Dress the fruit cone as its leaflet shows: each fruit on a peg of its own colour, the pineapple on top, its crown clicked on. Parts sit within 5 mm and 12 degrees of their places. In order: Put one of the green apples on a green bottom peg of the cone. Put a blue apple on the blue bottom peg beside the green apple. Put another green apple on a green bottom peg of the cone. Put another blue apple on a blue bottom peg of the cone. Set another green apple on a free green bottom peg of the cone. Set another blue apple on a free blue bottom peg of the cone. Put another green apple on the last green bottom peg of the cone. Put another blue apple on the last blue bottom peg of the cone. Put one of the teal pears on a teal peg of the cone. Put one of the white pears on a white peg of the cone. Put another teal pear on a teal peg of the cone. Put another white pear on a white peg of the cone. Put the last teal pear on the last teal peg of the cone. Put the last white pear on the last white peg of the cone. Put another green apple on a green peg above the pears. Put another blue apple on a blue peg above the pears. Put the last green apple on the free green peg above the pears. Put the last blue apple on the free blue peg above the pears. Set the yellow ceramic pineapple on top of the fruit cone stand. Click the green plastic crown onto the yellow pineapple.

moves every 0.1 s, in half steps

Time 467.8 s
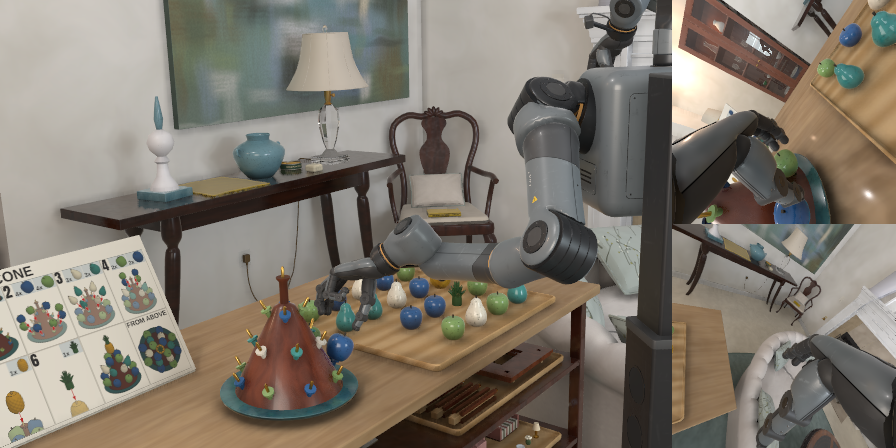C513 R655533724501600500495500600096t517487622i529606623m506607625r482607621e735520675 L497631626464592482577518438062t517493624i527414625m506414625r487460566e579580543

L468494606504514484500
L468492606504514484500
L468492606506516484500
L467492604506516484500
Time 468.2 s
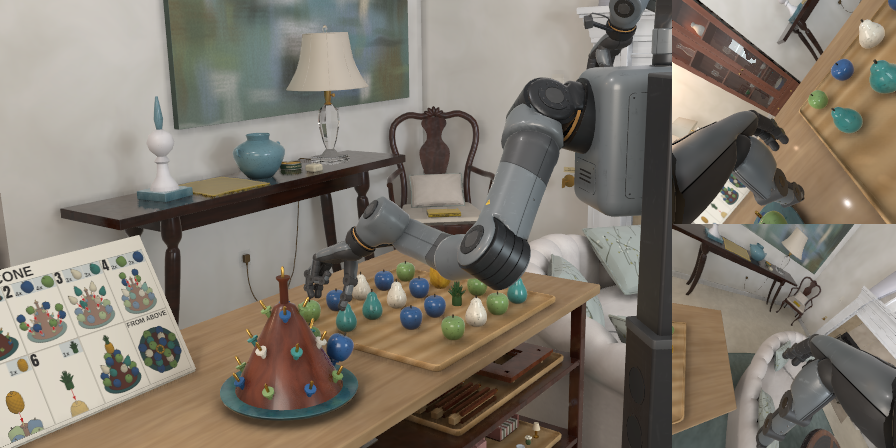C513 R655533724501600500496500600096t517487622i529606623m506607625r482607621e735520675 L491630649474596489571511430062t517493624i527414625m506414625r487460566e558585557

L467494604505514486500e418500573
L465494604505514486500
L465494604506514484500
L469498603506514484500
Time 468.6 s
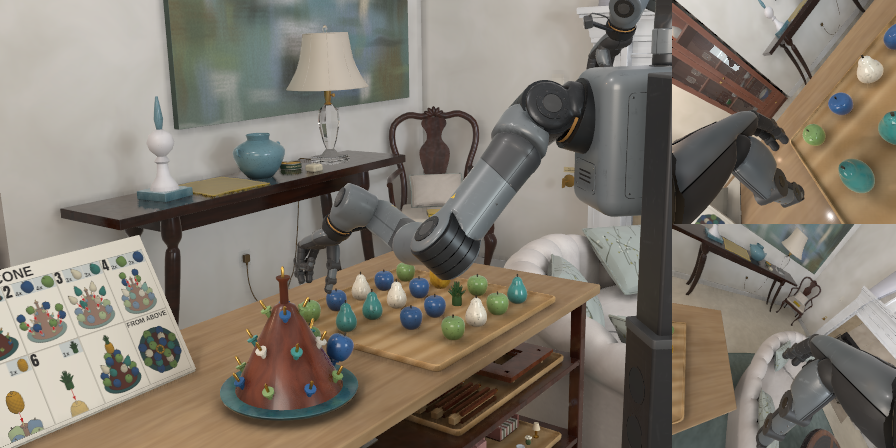C513 R655533725501600500495500600096t517487622i529606623m506607625r482607621e735520675 L484629673485599494564505423062t517493624i527414625m506414625r487460566e542585575

L471522594506516482500
L473546579506518482500
L483556546507514486500
L494550516506510490500
